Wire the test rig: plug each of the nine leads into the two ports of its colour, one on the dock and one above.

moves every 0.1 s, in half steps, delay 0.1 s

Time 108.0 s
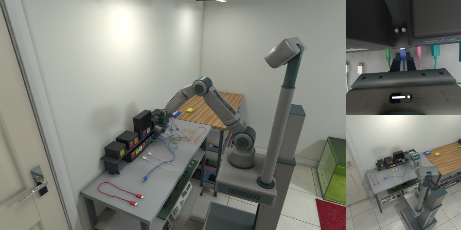C525 R464703589464592516543501590015e538590543

R475502512
R475502512
R473500512
R469500515
R496504503500500500500
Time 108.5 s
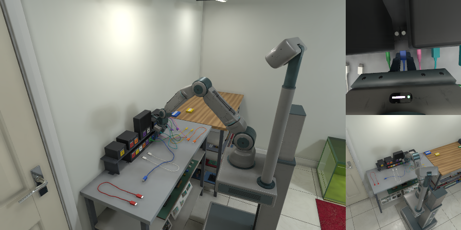C525 R464703589466593515542501591015e537591543

hold
hold
hold
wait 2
R498504499500500500511
R504500497
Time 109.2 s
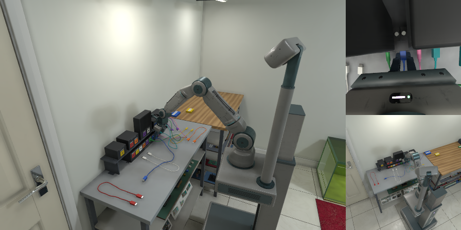C525 R464703589466593515542501591015e538590543

R512480495
R519452490
R525426480502494501500
R525414468502484501500
R513418439499468502500
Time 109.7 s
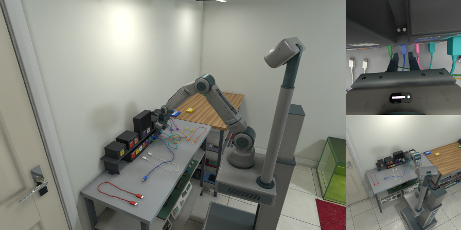C525 R468692586465592515540501592026e547581538

R498434409499454502500
R487458388501444503500
R484478377500438504500
R483490374498436504500
R483496374498436504500
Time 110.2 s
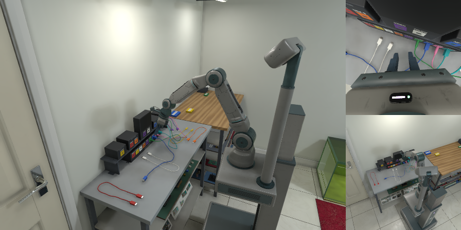C525 R466679559459591496493501600026e557574535

R481498373498436504500
R484500372498436504500
R483502374498436504500
R483506374495436504500
R483514374495438504500
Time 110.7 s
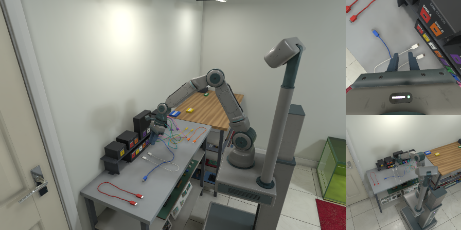C525 R461679525466590473438501578026e553577536

R485522378496438503500
R486542385497442501500
R487564399497448501500e427556496
R491578429497464501500e433556497
R495580456497480501500e445552504
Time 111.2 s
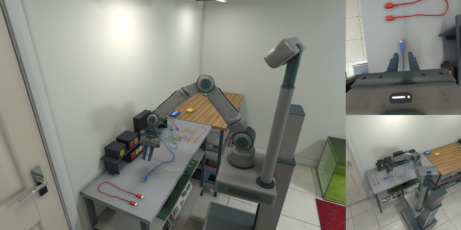C525 R458690495485589457407501536026e536589536

R496566477497492501500e460540506
R497550485
R498526492
hold
hold
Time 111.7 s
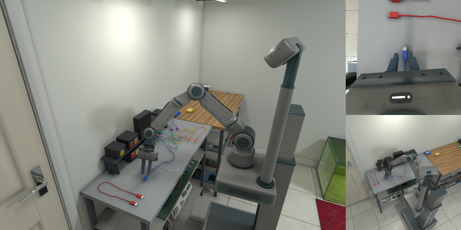C525 R457703489487588455405502530026e529596536

hold
R499512502499506502500
R498524504497510505500
R498530504496510503500
R498528504497506501500
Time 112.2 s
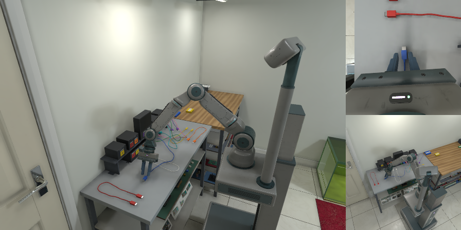C525 R456707490483587454406500535026e528598538

R500522500499504502500
R500514500
R500506500
hold
R500502500500500500474
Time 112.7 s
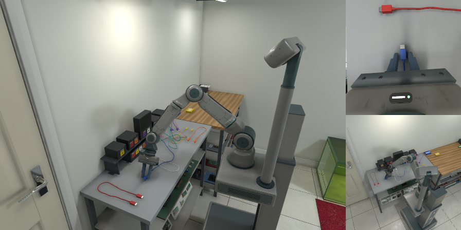C525 R456711490481587454407500537026e527600539

hold
hold
hold
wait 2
R502478501
R503452506
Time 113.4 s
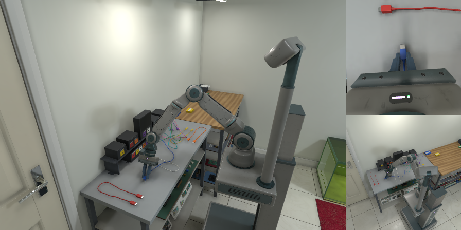C525 R456710490481587454407500537015e528599539

R510436528500506500500
R518436558500514500500
R528448586500528500500
R538460605500542500500
R542470615498552499500
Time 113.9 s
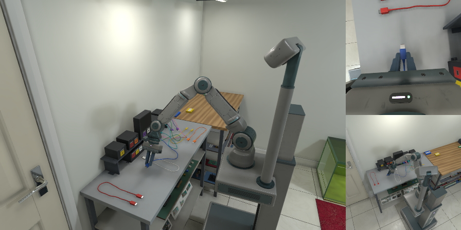C525 R462695507472587459417499555015e543586543

R543474617501558498500
R540476618501562498500
R541476616500562500500
R543476617500562500500
R543476617501562498500
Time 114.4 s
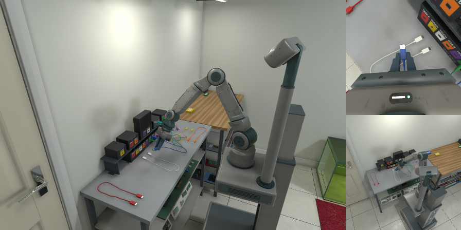C525 R474688539454587480459500591015e562575544

R543476617501560498500
R540478618500560500500
R536478621500562500500
R532480620501562498500
R520482621501556498500
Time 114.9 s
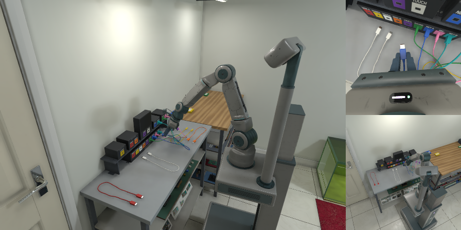C525 R484682571451587507516501599015e569570538

R503484618502548501500
R475494598502534501500
R451504571501520498500
R446510543501508498500
R456510526e459524505
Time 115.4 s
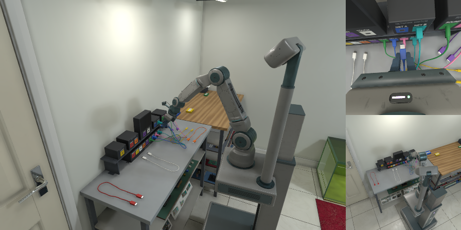C525 R477681594455587520542500591015e558575540

R477504512e477514501
Re493504501
hold
hold
hold
hold
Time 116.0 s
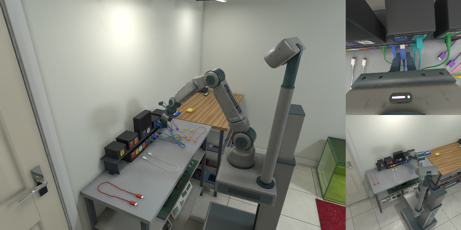C525 R474682596455587521542500591015e555577540

R501500498
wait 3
R497502501
R495502502
R491502504
R491500504
R489500503
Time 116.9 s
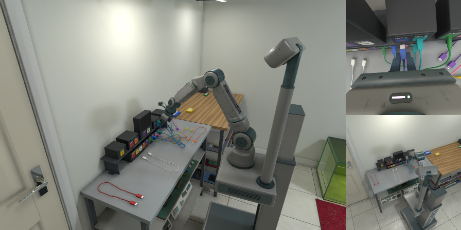C525 R473682596455587521542500591015e554578540

R489498503
R491500504
R491500504
R490500506
R487500507
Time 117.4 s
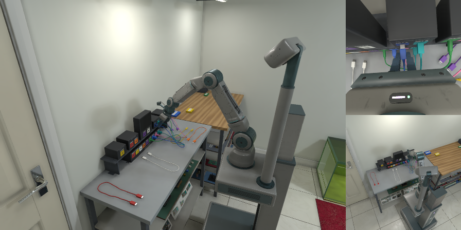C525 R471682597455587521542500591015e552579541

R487500507
R487500507
R484502507
R482502508
R479502509
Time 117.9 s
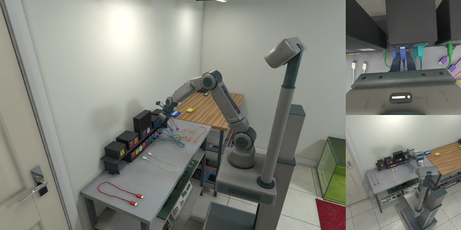C525 R469682598456587520542500591015e550580541

R475502512
R475502512
R475502512
R470502513
R466502516
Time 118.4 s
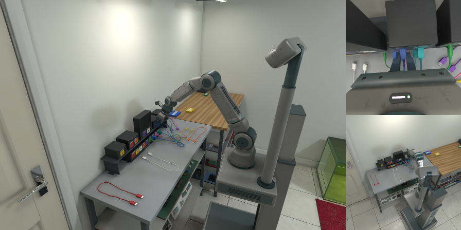C525 R468682598457588519542500591015e549581541

R496504503500500500500
hold
hold
hold
hold
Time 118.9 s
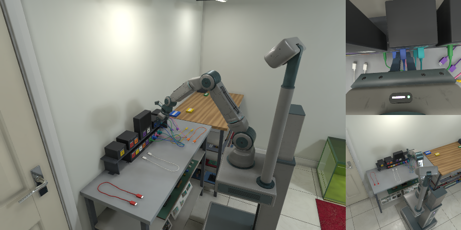C525 R468682598457588519542501591015e549580541

hold
R497504501500500500511
R501502498
R512484495
R522460489
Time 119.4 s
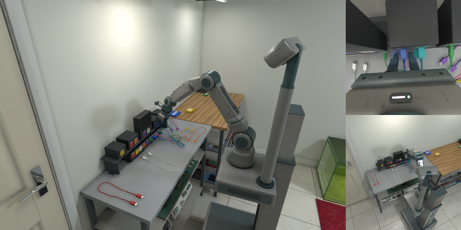C525 R469681598458589519542501591026e550579540

R524444472500502500500
R518446451500504500500
R497472423500508500500
R477504401500514500503
R464524391500516500500
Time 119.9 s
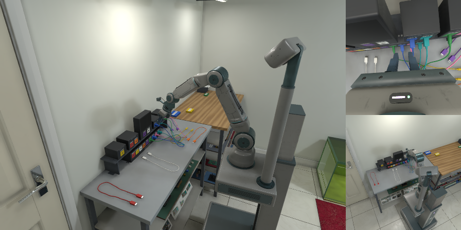C525 R470672582458588522548501588026e555573526

R464526391500516500500
R467534395500516500500
R468546397501516498500
R471566411501514498500
R477582430500514500500
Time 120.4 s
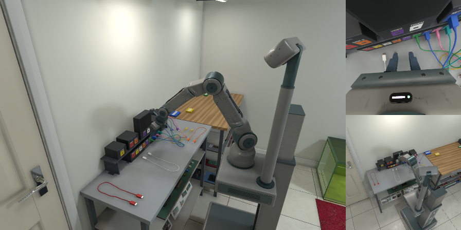C525 R461683554462588528560500580029e545577506

R485588457500512500500
R489582474
R491564491499502502500
R493546501
R496524503
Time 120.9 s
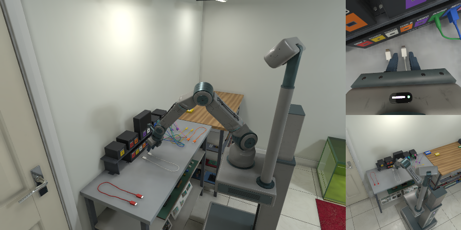C525 R458703548464588530565501576029e533588500

R500506500500500500500
hold
hold
R498512504502498501500
R495526504504496502500
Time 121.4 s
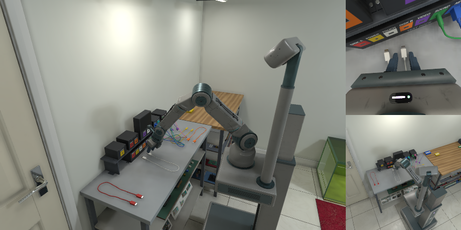C525 R458704548463588530564501577029e532589501

R495530504504496502500
R498528504504498502500
R501522503501498503500
R500516500
hold
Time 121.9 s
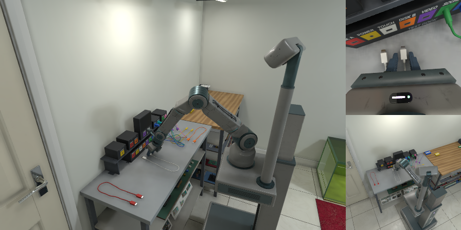C525 R457711549461587531562500578029e529592502

hold
R500504500500500500471
hold
hold
hold
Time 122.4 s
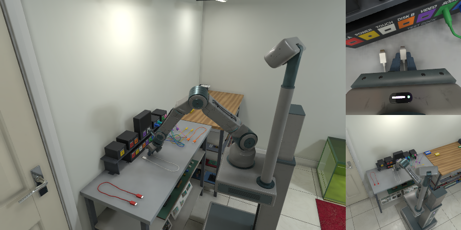C525 R457711549461587531562500578016e529592502

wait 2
R499482497
R499456497500498500500
R497428496500488500500
R495420493500476500500
R484458496498470499500
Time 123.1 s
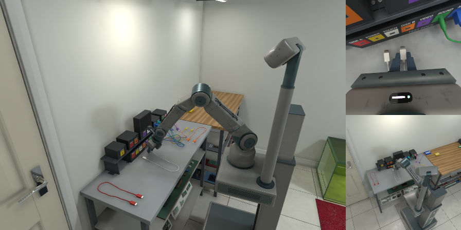C525 R457700548459587529557500582016e537584504

R470504500498472499500
R467530507500482500500
R475530509
R488518505500498500500
R496508503
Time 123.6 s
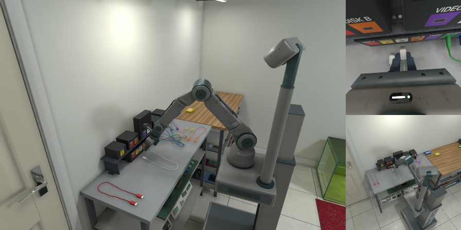C525 R451702549455587521543500590016e533587514

hold
hold
hold
R496498500
R493498501
R492498502499500502500
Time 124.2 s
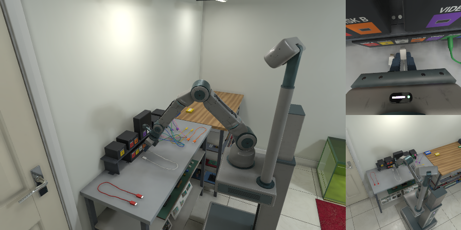C525 R450702549455587521543500590016e533587514

R491498504
R491498504
R491500504
R492500507
R490500506
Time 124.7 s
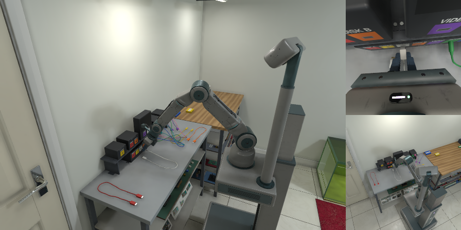C525 R447702550455587521543501590016e532588516

R487498507
R485498506
R482500508
R482500508
R478500511
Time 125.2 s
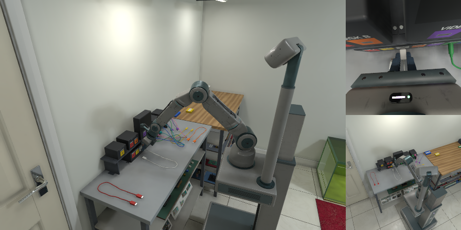C525 R446702551456588520543500590016e531589516

R475500512
R476500510
R473500512
R497502501500500500500
R497502501503500504500
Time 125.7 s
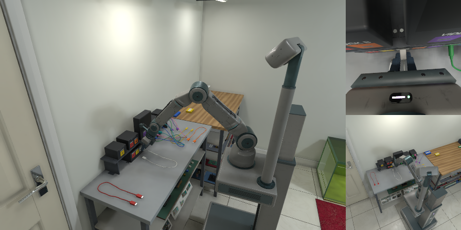C525 R446702551457588520542500591016e531590517

hold
hold
hold
hold
R496498503501500503511
R500496500
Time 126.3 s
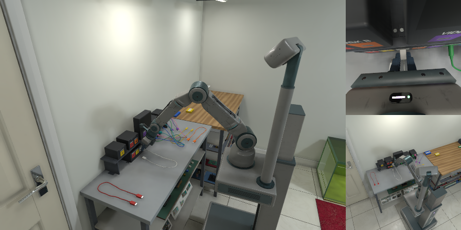C525 R446702551456587521543500591016e531590516

R511482497
R521466491
R528446486500508500500
R530444478500516500500
R520474461500524500500
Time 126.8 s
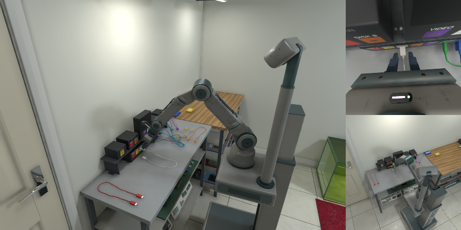C525 R450693549456587523546500589027e538583510

R507512449500530500500
R494540449502526501500
R492546457502520501500
R491544479500512500500
R491536495
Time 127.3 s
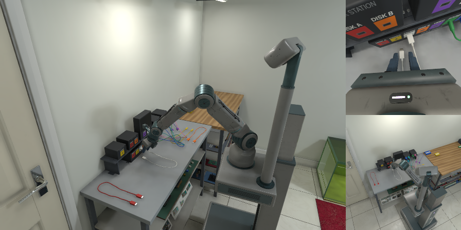C525 R451699537461586532564500577027e533591490

R495520504
hold
hold
R500500500
R500502500
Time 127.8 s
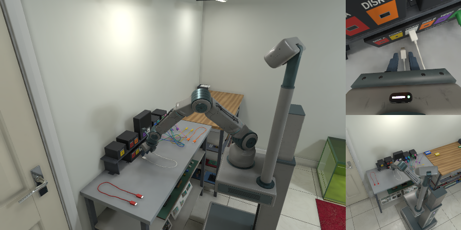C525 R450703538461586532564500576027e531592491

R498514499500498500500
R497526501500496500500
R497532501501496498500
R500530500
R500524500
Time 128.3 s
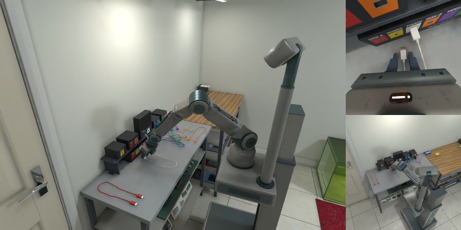C525 R449709538461587532563500578027e528595491

R500516500
R500508500
hold
R500502500500500500473
hold
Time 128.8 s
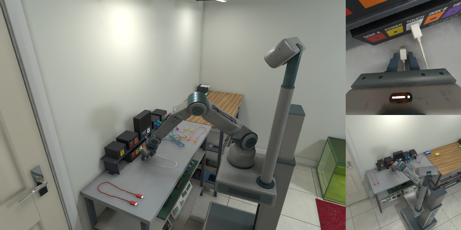C525 R449711538461587532563500578016e527597491

hold
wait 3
R500480500
R502458501498498499500
R507432508498494499500
R512420520500490500500
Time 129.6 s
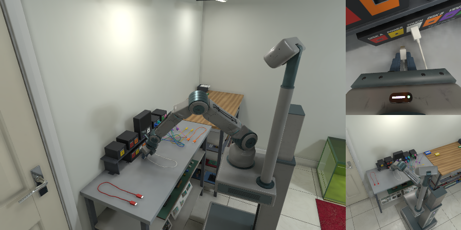C525 R449705538461587531562500579016e531591493

R523416538500484500500
R535420556500480500500
R546434574500478500500
R551448581499478502500
R555460587500484500500
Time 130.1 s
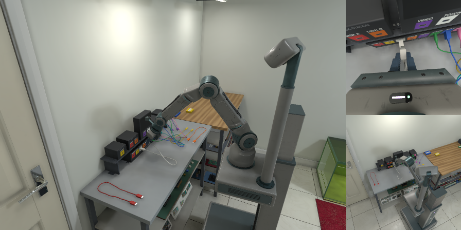C525 R458685552456587524548500588016e547576514

R554470589500492500500
R530486578498496499500
R501500564
R478508545
R471510523
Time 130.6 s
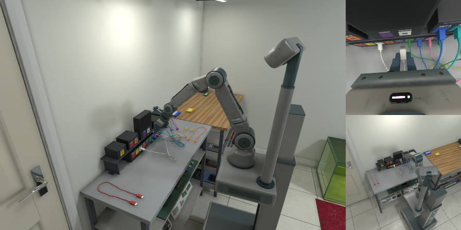C525 R466680572455587521542500591016e552575529

R481504510
R494502503
hold
hold
hold
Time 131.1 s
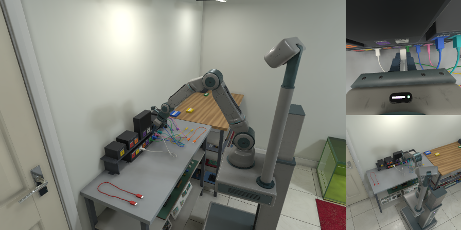C525 R462681574455587521542500591016e550576530

R496498503
R494498503
R491500504
R491500504
R491500504
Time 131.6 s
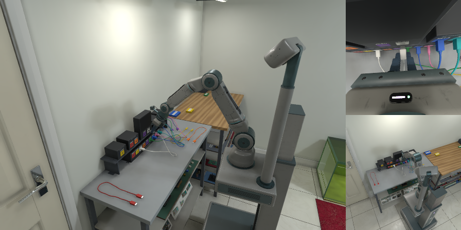C525 R460681575455587521542500591016e549577530

R490500506
R490500506
R490500506
R487500507
R484500507
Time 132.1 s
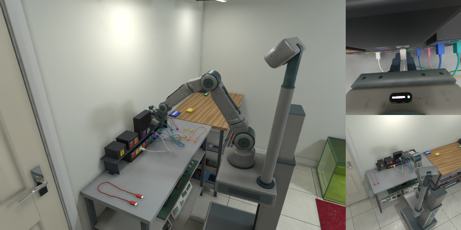C525 R459681576456587520542500591016e548578531

R482500508
R479500509503500504500
R475500512
R474500513
R497502501500500500500
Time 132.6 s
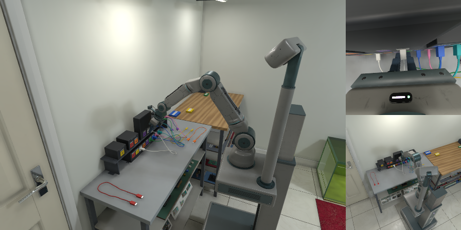C525 R457681576457588520542500591016e546579531

R497502501501500503500
hold
hold
hold
hold
R497500501501500503511
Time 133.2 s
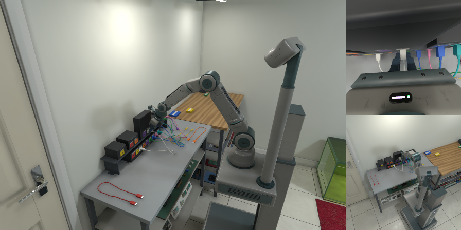C525 R457681576456587521542500591016e547579531

R501496498
R512480495
R526460489500502500497
R548446488500508500500
R568448489500516500500
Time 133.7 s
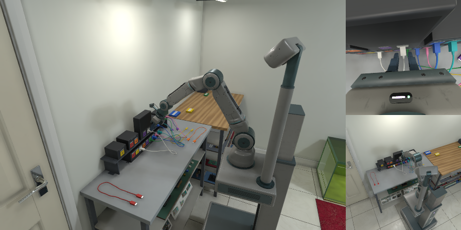C525 R463674574455587522545500590024e554574527

R588474510500532500500
R598504534500548500500
R593524551501558498500
R584532563501562498500
R579536569500562500500
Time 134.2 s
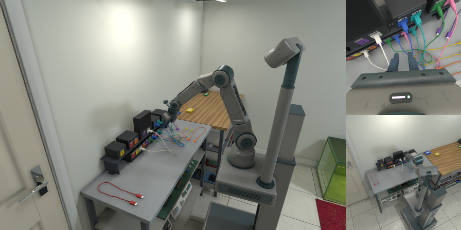C525 R487674583468587539578500563024e559570516

R577538572500562500500
R574536573501562498500
R572538572501562498500
R572538572501562498500
R571538574501562498500
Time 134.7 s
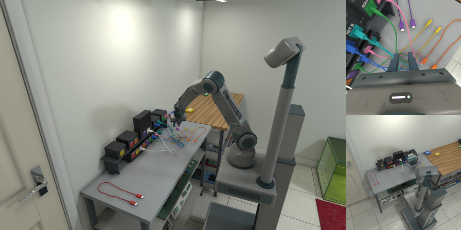C525 R507684603495587550600500510024e544578514

R569538573500562500500
R571538574500560500500
R577538575500558500500
R577538575501554498500
R572536567501540498500
